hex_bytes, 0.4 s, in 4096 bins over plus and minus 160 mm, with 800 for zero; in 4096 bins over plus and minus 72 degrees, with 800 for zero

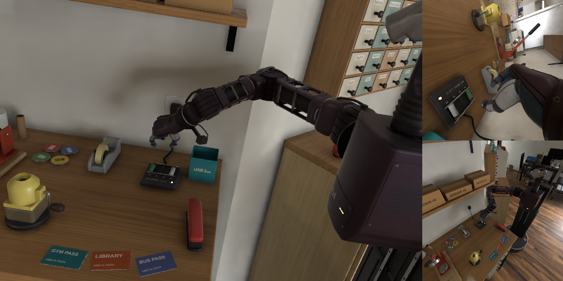R -75 461 849, -6 87 49, -99 1 -14, 22, tips 13 15 104, 13 63 106, 6 36 62, -8 34 55, -18 33 50. Camera 608, 6 45 89, 99 -14 0

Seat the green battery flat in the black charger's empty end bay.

done
